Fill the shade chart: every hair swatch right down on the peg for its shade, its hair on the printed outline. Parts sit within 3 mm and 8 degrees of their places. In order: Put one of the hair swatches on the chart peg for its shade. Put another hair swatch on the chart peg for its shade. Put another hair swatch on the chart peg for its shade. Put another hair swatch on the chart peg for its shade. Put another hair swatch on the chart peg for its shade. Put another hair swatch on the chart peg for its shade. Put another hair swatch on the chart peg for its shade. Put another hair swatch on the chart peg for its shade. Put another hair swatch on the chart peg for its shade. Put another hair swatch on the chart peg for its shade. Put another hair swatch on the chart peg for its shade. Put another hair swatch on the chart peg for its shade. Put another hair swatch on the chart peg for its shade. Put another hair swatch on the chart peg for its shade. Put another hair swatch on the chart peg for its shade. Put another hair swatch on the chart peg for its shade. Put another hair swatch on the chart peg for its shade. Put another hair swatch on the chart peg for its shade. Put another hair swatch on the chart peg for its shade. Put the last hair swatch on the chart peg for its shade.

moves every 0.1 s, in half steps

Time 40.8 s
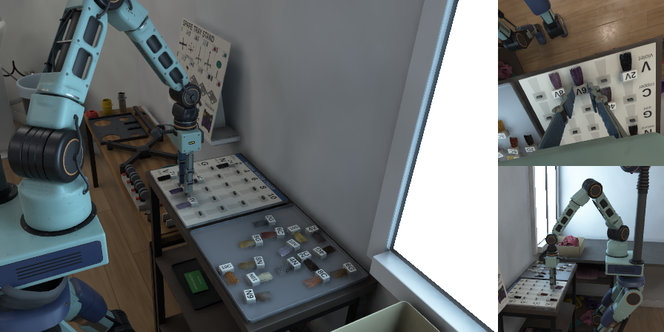C529 R462676541500600499453501588031e421537505

hold
R498500499500500500500
hold
hold
hold
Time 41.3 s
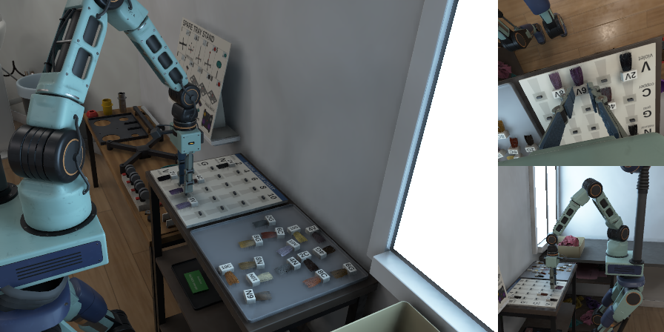C529 R462676541500600500453500588031e421537504

R499508502
R498516503
R498516503
R499514502
R500514500
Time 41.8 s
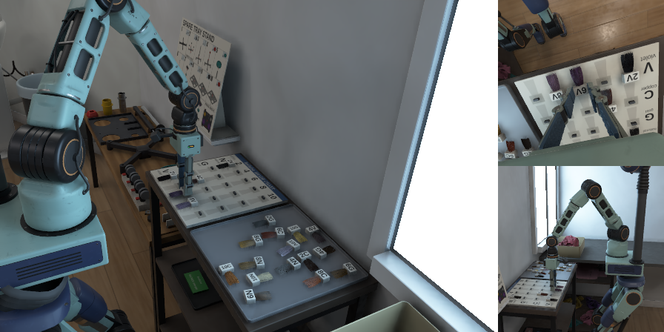C529 R461679542500600500453500588031e422538506

R500514500
R500508500
hold
hold
R500506500500500500511
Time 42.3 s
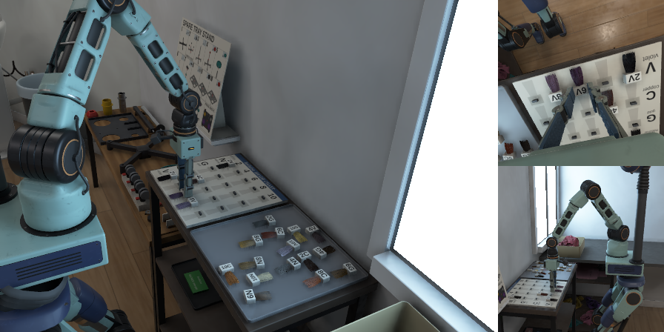C529 R461680542500600500453500588031e423539507

hold
hold
R500500500
R500488500
R500470500
